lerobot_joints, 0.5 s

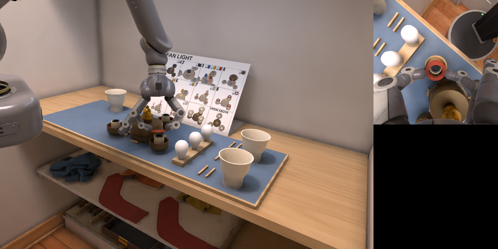R joints -15 38 1 111 -37 54 -129, 511 51 82, -13 -32 -94, -85 52 -5, 40, tips 0 -33 158, 30 114 166, 0 30 160, -30 110 168. Torso joints 791. Base. Camera 77 -646 440, 57 73 -38, 80 -60 6
{"j1.pos": -15.3, "j2.pos": 38.0, "j3.pos": 0.6, "j4.pos": 110.7, "j5.pos": -36.6, "j6.pos": 54.2, "j7.pos": -129.0, "grip.pos": 26, "thumb_x.pos": 0.0, "thumb_y.pos": -32.9, "thumb_z.pos": 157.6, "index_x.pos": 30.3, "index_y.pos": 114.4, "index_z.pos": 165.6, "middle_x.pos": 0.0, "middle_y.pos": 30.4, "middle_z.pos": 159.5, "ring_x.pos": -30.3, "ring_y.pos": 109.7, "ring_z.pos": 168.0, "t1.pos": 791.1, "forward.pos": 0.0, "left.pos": 0.0, "turn_left.pos": 0.0}

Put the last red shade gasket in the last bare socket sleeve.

{"j1.pos": -12.5, "j2.pos": 38.5, "j3.pos": 2.2, "j4.pos": 110.1, "j5.pos": -34.5, "j6.pos": 53.8, "j7.pos": -131.9, "grip.pos": 16, "thumb_x.pos": 0.0, "thumb_y.pos": -31.3, "thumb_z.pos": 156.9, "index_x.pos": 30.3, "index_y.pos": 114.4, "index_z.pos": 165.6, "middle_x.pos": 0.0, "middle_y.pos": 28.3, "middle_z.pos": 159.2, "ring_x.pos": -30.3, "ring_y.pos": 110.2, "ring_z.pos": 167.6, "t1.pos": 791.0, "forward.pos": 0.1, "left.pos": 0.0, "turn_left.pos": 0.0}
